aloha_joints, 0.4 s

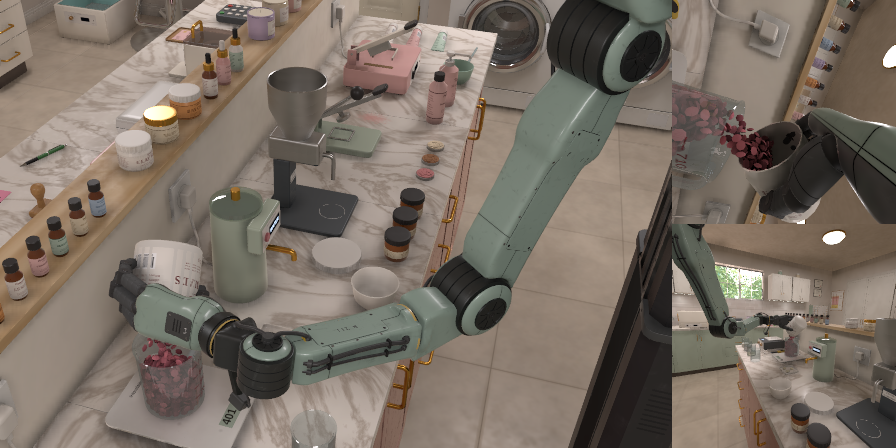R joints -46 17 82 -84 -72 8, 645 223 238, 48 -85 -22, 87 43 23, 90, tips 22 2 149, 27 111 150, 5 111 150, -16 111 145. Torso joints 782. Camera 169 987 1002, 21 -78 -59, -96 -28 3
[-0.804, 0.303, 1.436, -1.473, -1.253, 0.138, 0.78, 0.022, 0.002, 0.149, 0.027, 0.111, 0.150, 0.005, 0.111, 0.150, -0.016, 0.111, 0.145, 0.782]

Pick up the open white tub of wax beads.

[-0.841, 0.337, 1.246, -1.690, -1.271, 0.151, 0.65, 0.022, 0.047, 0.144, 0.027, 0.088, 0.150, 0.005, 0.097, 0.149, -0.016, 0.105, 0.146, 0.782]
